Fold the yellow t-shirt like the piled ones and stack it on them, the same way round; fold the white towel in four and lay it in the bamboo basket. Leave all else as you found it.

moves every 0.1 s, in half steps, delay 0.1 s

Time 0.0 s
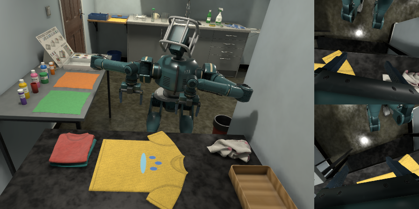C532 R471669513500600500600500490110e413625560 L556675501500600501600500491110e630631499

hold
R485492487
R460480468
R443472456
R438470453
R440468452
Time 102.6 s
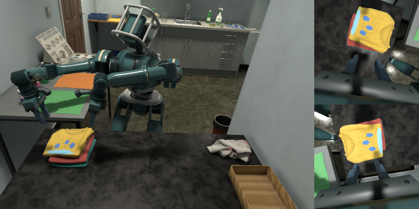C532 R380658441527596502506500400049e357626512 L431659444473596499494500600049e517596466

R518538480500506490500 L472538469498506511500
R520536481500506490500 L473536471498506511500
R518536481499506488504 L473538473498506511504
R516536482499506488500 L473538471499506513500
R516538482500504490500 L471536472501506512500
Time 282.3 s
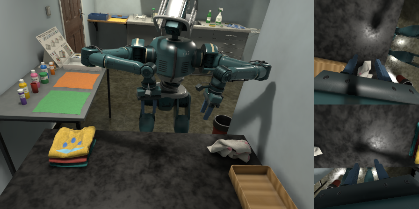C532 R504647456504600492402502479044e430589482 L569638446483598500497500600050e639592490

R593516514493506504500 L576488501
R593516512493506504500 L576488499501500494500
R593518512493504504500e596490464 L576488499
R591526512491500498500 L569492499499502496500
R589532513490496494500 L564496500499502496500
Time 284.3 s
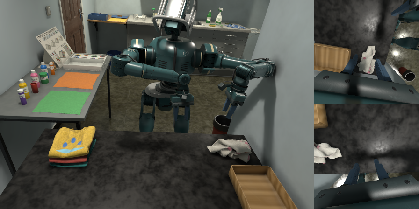C532 R542657461506598480402502480044e465591468 L591635446488599500500500600050e649593500

R521508501500500498500 L497502486
R534516505497498497500 L491502477500498500500
R540518505495496495500 L486504473
R538518506495496495500 L481502471500498498500
R540516505495498495500 L481502471
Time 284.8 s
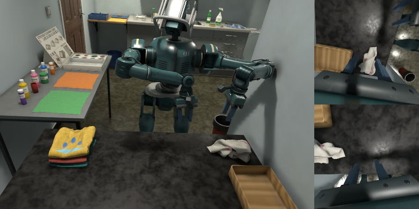C532 R550661462509597477403504478044e471594467 L588636441488599501499499600050e645593496

R540518505495498495500 L484502473
R540518505495496495500 L486502473500498498500
R540518505 L485502471
R538516504497498497500 L485504469
R536516504497498497500 L488504466
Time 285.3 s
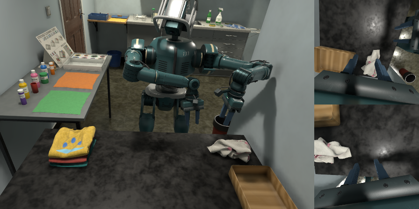C532 R560665463513596474403506475044e480597467 L584637433490599500498499600050e638593490

R534518505495498497500 L490504465500500498500
R536518504495498497500 L490504463499500496500
R535518502497498497500 L490504463
R535518502497498497500 L488504464500500498500
R536518504498498498500 L490504465500500498500
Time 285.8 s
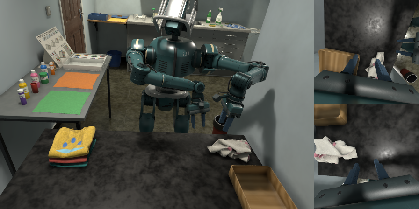C532 R569670464516595472404508474044e487600468 L582638425491600500498499600050e632593485

R532516505498498498500 L490504467
R519508502498498498500 L496504481500500498500
L497502495
R500500500
hold
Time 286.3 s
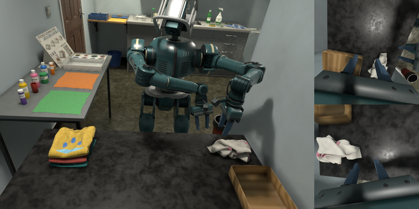C532 R574672464517594470404508472044e492602469 L580638420493600501498499600050e626592481

R502504500500500500497
R515516501500496500500
R527530502498490500500
R533538503498488500500
R533540501496490501500
